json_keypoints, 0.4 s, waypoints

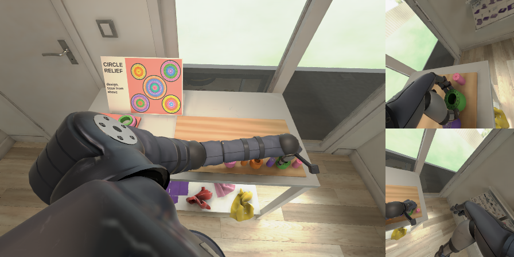R 499 -101 450, 0 0 -100, 100 0 0, 96, tips 15 -12 123, 21 106 124, 4 106 125, -13 107 122, -28 104 102. L 624 55 56, 0 0 -100, -99 12 0, 43, tips 15 -16 124, 24 -75 125, 6 -73 125, -10 -40 64, -21 -39 57. Base. Head 49 52. Camera 100 57 712, 40 47 -79, 75 -66 0
{"right": {"points": [498.7, -100.8, 569.6, 440.7, -100.8, 449.6, 556.7, -100.8, 449.6], "thumb": [15.0, -11.9, 123.1], "index": [21.1, 105.6, 124.2], "middle": [4.0, 106.2, 125.3], "ring": [-12.5, 106.7, 121.6], "little": [-28.2, 104.4, 102.2]}, "left": {"points": [624.1, 54.2, 175.9, 593.2, 58.3, 55.8, 655.7, 50.9, 56.0], "thumb": [15.1, -16.1, 124.1], "index": [23.9, -74.6, 125.4], "middle": [6.2, -73.3, 124.9], "ring": [-9.6, -40.4, 63.7], "little": [-20.9, -39.2, 57.4]}, "base": [0.0, 0.0, 0.000], "head": [0.856, 0.906]}

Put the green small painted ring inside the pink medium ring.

{"right": {"points": [498.4, -100.5, 569.8, 440.4, -100.6, 449.8, 556.4, -100.6, 449.8]}, "left": {"points": [623.5, 54.5, 226.2, 600.1, 57.8, 106.1, 647.7, 52.1, 106.2], "thumb": [16.0, -37.1, 120.1], "index": [22.9, -63.6, 123.4], "middle": [6.2, -63.3, 122.9], "ring": [-9.5, -40.3, 59.0], "little": [-19.9, -39.2, 54.4]}, "base": [0.0, 0.1, 0.000]}
